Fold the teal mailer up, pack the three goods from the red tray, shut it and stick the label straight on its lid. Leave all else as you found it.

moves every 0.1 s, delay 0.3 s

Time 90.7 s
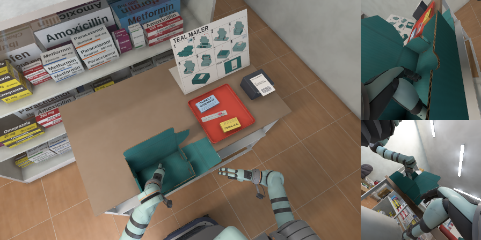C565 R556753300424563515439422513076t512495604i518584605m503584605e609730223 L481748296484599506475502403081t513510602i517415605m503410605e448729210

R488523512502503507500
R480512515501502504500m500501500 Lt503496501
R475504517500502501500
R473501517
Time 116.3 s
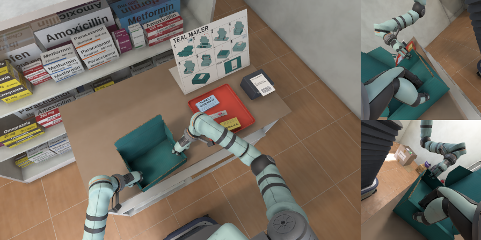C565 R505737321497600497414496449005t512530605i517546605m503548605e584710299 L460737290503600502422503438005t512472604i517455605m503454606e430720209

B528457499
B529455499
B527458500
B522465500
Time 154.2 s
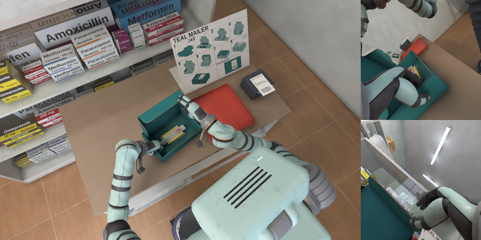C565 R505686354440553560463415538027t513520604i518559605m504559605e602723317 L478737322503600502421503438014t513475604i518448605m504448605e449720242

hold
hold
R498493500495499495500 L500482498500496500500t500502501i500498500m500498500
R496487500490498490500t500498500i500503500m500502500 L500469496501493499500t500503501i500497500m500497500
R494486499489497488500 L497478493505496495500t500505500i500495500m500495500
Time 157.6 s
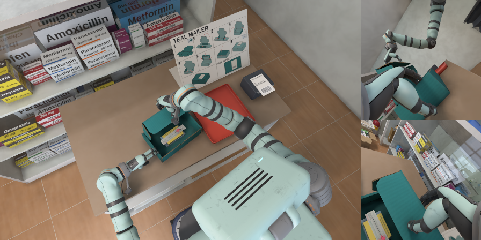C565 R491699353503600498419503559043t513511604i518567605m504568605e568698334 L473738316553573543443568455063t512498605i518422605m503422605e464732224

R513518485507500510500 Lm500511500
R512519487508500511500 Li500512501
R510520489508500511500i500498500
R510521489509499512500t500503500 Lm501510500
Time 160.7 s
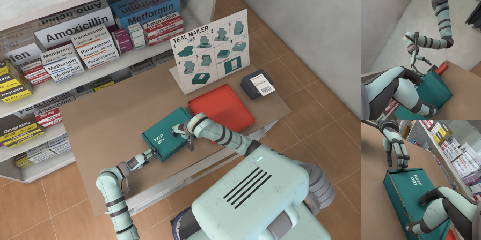C565 R506728336512599491416515552050t513507604i518570606m503570605e582721318 L473736316553574542442568454057t512498605i517428605m504428605e463732224

R503489504506501517500i500498500m500498500 L513483518490488510500t500497500i500501500m500503500e496494521
R502491504505502518500t500502500i500498500m500499500 L511487518489489509500t500498500i500502500e495492525
R503492505506502518500 L509491517488490509500t500491499i500506499m500504499e491489528
R503493505506501517500t500505500i500496500m500496500 L506495516486492509500t500498500i500499500m500501500e488485530
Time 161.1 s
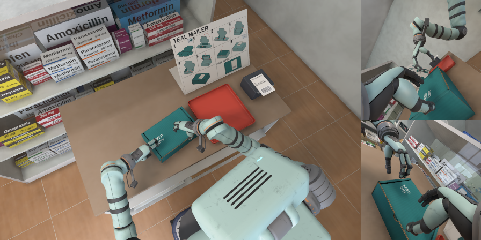C565 R507719337483599501417485553050t513507604i518571605m503569605e591725315 L477723322536585539443553438046t513491605i517433606m503431605e460730228

R503495505506501517500i500495500 L503498516485494509500t500496500i500503500m500503500e487481532
R504497505506501518500t500501500i500499500m500499500 L501498516485495509500t500499500i500501500m500501500e488479533
R506498506506501518500t500501500i500499500m500499500 L500498516485495510500t500497500m500501500e490477534
R508499507506501518500t500502500i500498500m500498500 L499499516485495510500t500491498i500506499m500503499
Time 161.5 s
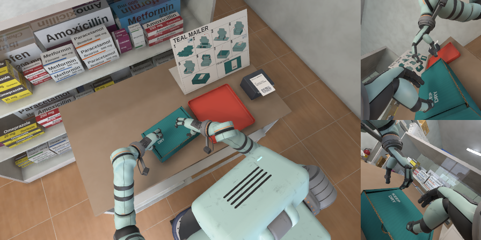C565 R507715340458590510425460553046t513510604i518569605m503568605e600729308 L480720329518595526447531421039t513486604i517436605m503433605e456725240

R509499509506502518500t500505500i500496500m500496500 L497499516485496509500t500499500i500501500m500500501
R511500511506502517500t500501500i500499500m500499500 L495499515485497509500t500493499i500504500m500503500
R513500512506501517500t500501500i500499500m500499500 L495499511488498507500t500504501i500497501m500501501
R515500513507501518500t499504500i500495500m500496500 Lm500501500
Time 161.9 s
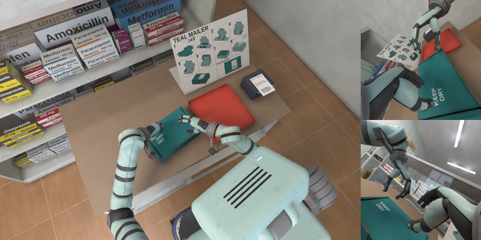C565 R509714343436575519440436549040t513512604i518566605m503565605e610732298 L479720336502600503451504413035t513484604i517438605m503435605e451715255

R517500515507501518500 L500499499499500501500
R519499517506501518500t500505500 L500499498t500502500
R523499521506502518500t500501500i500499500m500499500
R529500526505502517500t500501500m500499500
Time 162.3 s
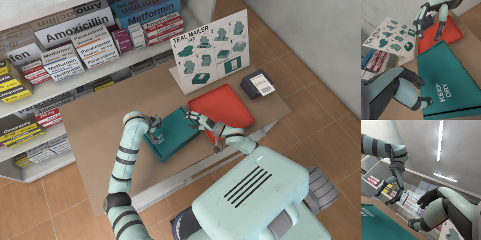C565 R514714349420553527460419543035t513515605i518563605m503563605e620731294 L477720341493599486454484412033t513483605i517438606m503437605e450706265

R536500528503500513500t500501500
R541499528502497508500
R544497525501495503500
R548497520501494500500
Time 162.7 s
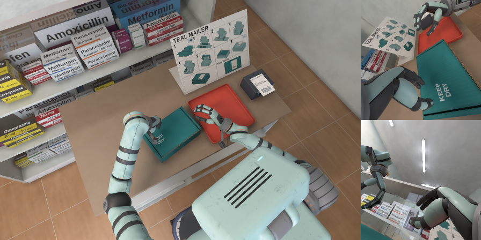C565 R525713359410528532484408536028t513519605i518559605m503559605e630725299 L477720341493599486454484413035t513484605i517437606m503437605e450706265

R549498515501495499500
R550498513501496499500
R550498510500498499500
R550499507499501499500
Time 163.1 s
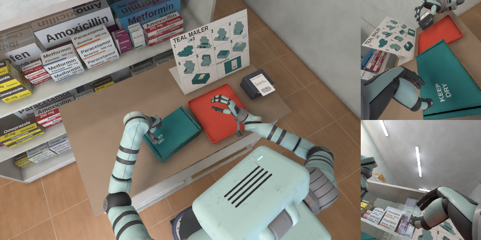C565 R545713370406522527487406533027t513520605i518559605m503559605e644709309 L477720341493599486454484413035t513484605i517437606m503437605e450706265

R551501504499503499500
R551502501500504498500
R551503499500506498500
R550505499500507498500
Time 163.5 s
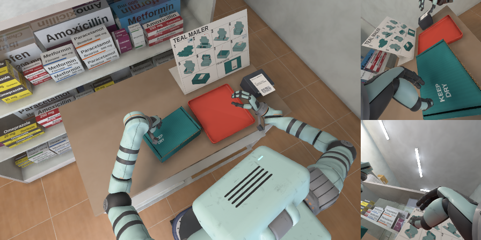C565 R564713375406524524485406532027t513520605i518559605m503559605e655696308 L477720341493599486454484413035t513484605i517437606m503437605e450706265

R550506500500508498500
R550508503500508498500
R548510508500508497500
R545512514500508497500
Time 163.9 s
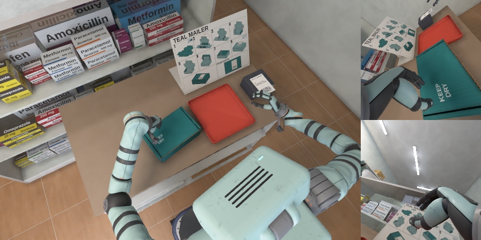C565 R591715376409527531484407534027t513520605i518559605m503559605e662688302 L477720341493599486454484413035t513484605i517437606m503437605e450706265

R541517519500507496500
R535525523499505495500
R524522518499504495500
R510511508
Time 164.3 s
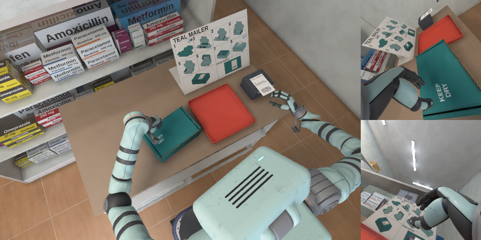C565 R610719380414531540483408535027t513520605i518559605m503559605e664686299 L477720341493599486454484412035t513484605i517437606m503437605e450706265

L500498498
hold
hold
hold
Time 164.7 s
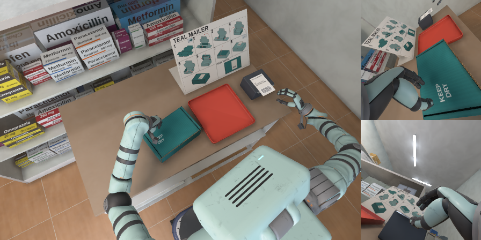C565 R624729389419536546480409537027t513520605i518559605m503559605e659692304 L477721341493599486454484413035t513484605i517437606m503437605e450706265

hold
R498498499
hold
hold
